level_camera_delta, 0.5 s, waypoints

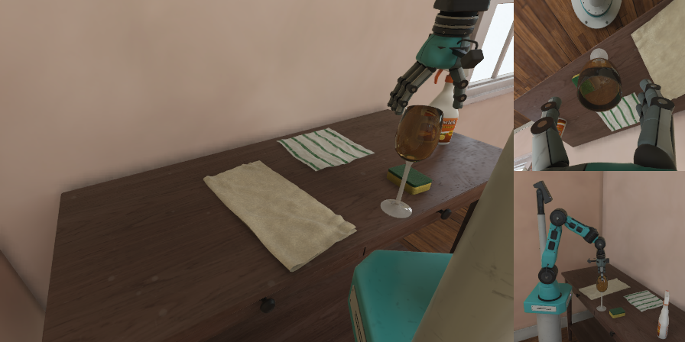R 327 186 538, 0 100 8, -100 0 0, 106, tips 0 -61 122, 19 60 124, 0 60 123, -19 59 123. Camera 452, -2 52 85, 100 3 0

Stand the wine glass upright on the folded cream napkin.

R501564503500500500499t500500500i500500500m500500500r500500500
